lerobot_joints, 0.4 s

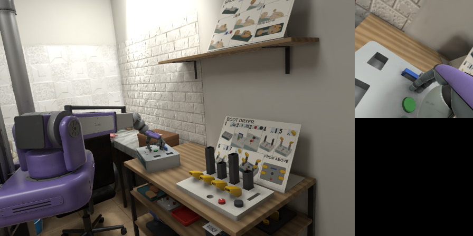R joints -62 81 187 -35 -69 77, 473 587 89, -2 1 -100, 99 -10 -2, 50, tips 15 16 122, 24 78 123, 6 85 122, -8 31 76, -18 32 67. Torso joints 697. Camera 237 -778 529, 27 94 -19, 95 -29 -9
{"j1.pos": -61.5, "j2.pos": 81.0, "j3.pos": 187.2, "j4.pos": -35.1, "j5.pos": -69.1, "j6.pos": 76.8, "grip.pos": 54, "thumb_x.pos": 15.1, "thumb_y.pos": 16.3, "thumb_z.pos": 121.9, "index_x.pos": 24.2, "index_y.pos": 78.1, "index_z.pos": 122.8, "middle_x.pos": 5.8, "middle_y.pos": 85.1, "middle_z.pos": 122.1, "ring_x.pos": -8.2, "ring_y.pos": 30.9, "ring_z.pos": 76.0, "little_x.pos": -17.6, "little_y.pos": 31.8, "little_z.pos": 66.7, "t1.pos": 697.5}

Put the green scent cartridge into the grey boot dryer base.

{"j1.pos": -61.3, "j2.pos": 81.9, "j3.pos": 183.7, "j4.pos": -34.8, "j5.pos": -69.7, "j6.pos": 76.1, "grip.pos": 52, "thumb_x.pos": 15.0, "thumb_y.pos": 15.6, "thumb_z.pos": 122.1, "index_x.pos": 24.2, "index_y.pos": 78.3, "index_z.pos": 122.8, "middle_x.pos": 5.9, "middle_y.pos": 80.8, "middle_z.pos": 122.7, "ring_x.pos": -8.3, "ring_y.pos": 31.5, "ring_z.pos": 77.7, "little_x.pos": -17.6, "little_y.pos": 32.8, "little_z.pos": 70.7, "t1.pos": 697.5}
